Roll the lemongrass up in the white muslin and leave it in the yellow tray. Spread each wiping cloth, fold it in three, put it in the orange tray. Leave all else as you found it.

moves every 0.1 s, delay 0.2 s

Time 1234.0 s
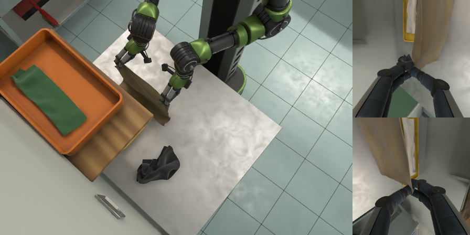C573 R446777392436570467453431444000t500498645i512504647m488504646e490729486 L491777352455573449552568551000t500505645i512497647m488496647e584729412

R520525524 L521524524501500499500
R520525524501500499500 L521525523501500499500
R520525524501500499500 L520526524
R520526524 L520526523501500500500
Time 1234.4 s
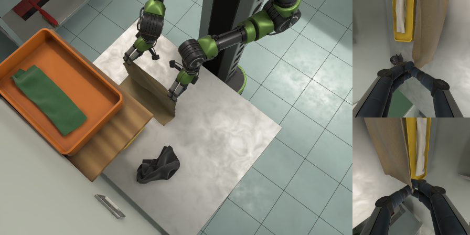C573 R453786400437571467453432444000t500498645i512504647m488504646e490728494 L499786360456574449553567552000t500505645i512497647m488496647e592727415

R520526524501500499500 L520525523501501500500
R520526523 L520526523
R520526523501500499500 L520526524501500499500
R520525523 L520525523
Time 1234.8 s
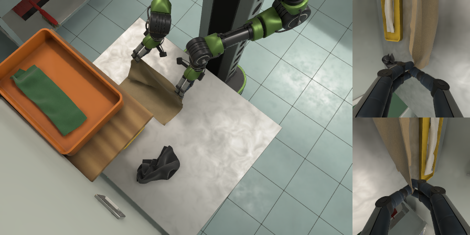C573 R460795408438572468452433443000t500498645i512504647m488504646e489727500 L505795368456575450553566553000t500505645i512497647m488496647e600725416

R520525524 L520525523
R519524523 L520524522
R517522521501500499500 L518522521501501500500
R516520519 L517520519502501499500
